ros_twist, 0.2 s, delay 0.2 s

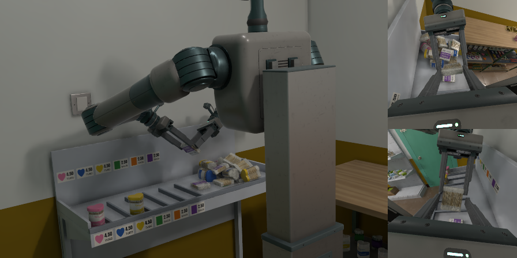R 589 -97 185, -17 87 -47, 94 0 -35, 82. L 593 -65 199, -24 -71 -66, -94 1 33, 65. Base. Camera -991 999 630, 80 -56 -19, -58 -81 -5

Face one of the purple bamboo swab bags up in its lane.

right_twist: {linear: {x: 0.013, y: -0.066, z: 0.037}, angular: {x: 0.00, y: -0.02, z: 0.00}}
right_gripper: {position: 0.081}
left_twist: {linear: {x: 0.000, y: 0.000, z: 0.000}, angular: {x: 0.00, y: 0.00, z: 0.00}}
left_gripper: {position: 0.063}
cmd_vel: {linear: {x: 0.000, y: 0.000}, angular: {z: 0.00}}
